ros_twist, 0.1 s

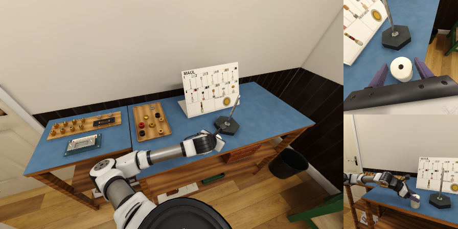R 701 -114 69, 69 -38 -62, -48 -88 1, 71. Base. Head 13 44. Camera 250 19 632, 70 16 -69, 23 -97 0

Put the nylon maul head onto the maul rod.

twist: {linear: {x: 0.000, y: -0.002, z: -0.044}, angular: {x: 0.00, y: 0.00, z: 0.00}}
gripper: {position: 0.071}
cmd_vel: {linear: {x: 0.000, y: 0.000}, angular: {z: 0.00}}
head: {pan: 0.00, tilt: 0.00}
